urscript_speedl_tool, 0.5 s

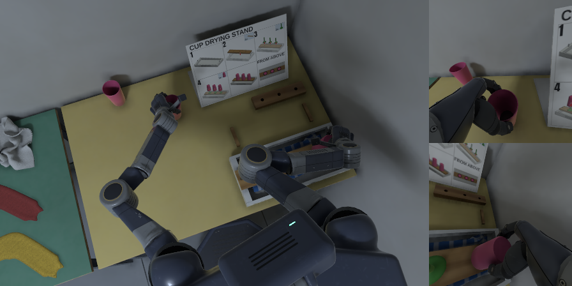R 428 1208 392, -3 100 -1, 32 2 95, 57, tips 15 7 124, 24 79 126, 7 79 125, -10 43 56, -22 42 51. L -180 1263 574, 31 90 31, 70 0 -71, 65, tips 15 -6 125, 24 -86 126, 6 -85 126, -10 -40 66, -22 -39 60. Base. Camera 2173, 0 95 31, 100 0 0

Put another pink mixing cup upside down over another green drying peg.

speedl(in_tool([0.000, 0.000, 0.000, 0.00, 0.00, 0.00]), a=5) # right
rq_move(73) # right
set_thumb([0.000, -0.003, 0.000]) # right
set_index([0.000, 0.015, 0.000]) # right
set_middle([0.000, 0.016, 0.000]) # right
set_ring([0.000, -0.005, 0.014]) # right
set_little([0.001, -0.004, 0.013]) # right
speedl(in_tool([0.000, 0.000, 0.000, 0.00, 0.00, 0.00]), a=5) # left
rq_move(126) # left
set_thumb([0.001, -0.037, -0.004]) # left
set_index([-0.003, 0.014, -0.002]) # left
set_middle([0.000, 0.015, -0.004]) # left
set_ring([0.000, 0.000, -0.009]) # left
set_little([0.002, -0.001, -0.008]) # left
set_base([0.000, 0.000, 0.000])
